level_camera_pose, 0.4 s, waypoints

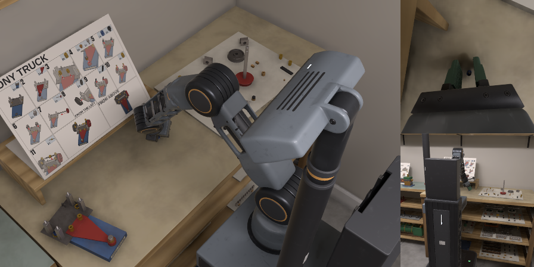R -135 1159 1013, 10 85 52, 98 1 -20, 26. Base. Camera 1186, 0 76 65, 100 0 0
R466790503510585552598501480026 B500500500

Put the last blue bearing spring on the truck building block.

R466790503510585552598501480019
